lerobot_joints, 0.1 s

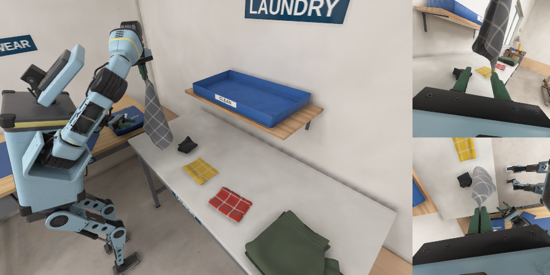R joints 153 15 -99 61 -55 109 137, 497 -109 530, 6 4 -100, -100 -4 -6, 2. L joints 27 39 -33 139 32 -27 8, 402 53 224, 60 -80 -2, -80 -60 0, 45. Torso joints 463. Base. Camera 138 -1071 860, 48 65 -59, 78 -62 -6
{"right_j1.pos": 152.6, "right_j2.pos": 15.4, "right_j3.pos": -98.9, "right_j4.pos": 60.7, "right_j5.pos": -55.0, "right_j6.pos": 108.6, "right_j7.pos": 136.6, "right_grip.pos": 2, "left_j1.pos": 26.6, "left_j2.pos": 39.0, "left_j3.pos": -33.3, "left_j4.pos": 139.2, "left_j5.pos": 32.4, "left_j6.pos": -26.9, "left_j7.pos": 8.0, "left_grip.pos": 41, "t1.pos": 463.0, "forward.pos": 0.0, "left.pos": 0.0, "turn_left.pos": 0.0}

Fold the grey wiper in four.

{"right_j1.pos": 152.6, "right_j2.pos": 15.4, "right_j3.pos": -98.9, "right_j4.pos": 60.7, "right_j5.pos": -54.9, "right_j6.pos": 108.6, "right_j7.pos": 136.7, "right_grip.pos": 2, "left_j1.pos": 26.6, "left_j2.pos": 39.0, "left_j3.pos": -33.3, "left_j4.pos": 139.2, "left_j5.pos": 32.4, "left_j6.pos": -26.9, "left_j7.pos": 8.0, "left_grip.pos": 41, "t1.pos": 463.0, "forward.pos": 0.0, "left.pos": 0.0, "turn_left.pos": 0.0}
